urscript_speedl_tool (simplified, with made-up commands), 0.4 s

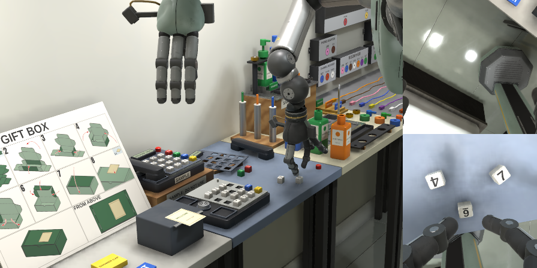R 254 691 1777, 8 99 10, 66 -13 74, 24, tips 0 -22 145, 23 103 129, 0 21 146, -23 101 131. L -38 271 1101, 0 100 0, 16 0 99, 126, tips 0 76 145, 23 -74 147, 0 -74 147, -23 -74 147. Base. Camera 743, -1 31 95, 100 3 0

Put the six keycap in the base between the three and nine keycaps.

right: speedl(in_tool([0.000, 0.002, 0.013, 0.00, 0.00, 0.00]), a=5)
right: rq_move(205)
right: set_thumb([0.000, 0.000, 0.000])
right: set_index([0.000, 0.000, 0.000])
right: set_middle([0.000, 0.000, 0.000])
right: set_ring([0.000, 0.000, 0.000])
left: speedl(in_tool([0.002, -0.002, 0.001, 0.00, 0.00, 0.00]), a=5)
left: rq_move(0)
left: set_thumb([0.000, 0.000, 0.000])
left: set_index([0.000, 0.000, 0.000])
left: set_middle([0.000, 0.000, 0.000])
left: set_ring([0.000, 0.000, 0.000])
set_base([0.000, 0.000, 0.000])
